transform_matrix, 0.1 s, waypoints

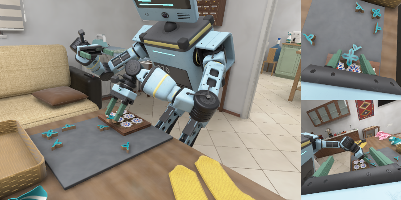R 506 -79 283, -8 99 -7, 100 7 -6, 110. L 574 139 75, 53 1 -85, 1 -100 0, 56. Base. Camera 975 820 442, -62 -70 -35, -76 65 6
right matrix: 0.056 0.995 -0.077 0.506 0.074 0.073 0.995 -0.079 0.996 -0.061 -0.069 0.283; gripper: 0.110
left matrix: 0.847 0.013 0.532 0.574 0.010 -1.000 0.008 0.139 0.532 -0.002 -0.847 0.075; gripper: 0.056
base: 0.000 0.000 0.000

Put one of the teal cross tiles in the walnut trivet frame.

right matrix: 0.056 0.995 -0.077 0.505 0.074 0.072 0.995 -0.079 0.996 -0.061 -0.070 0.283
left matrix: 0.850 0.033 0.526 0.505 0.025 -0.999 0.023 0.142 0.526 -0.006 -0.850 0.071; gripper: 0.053
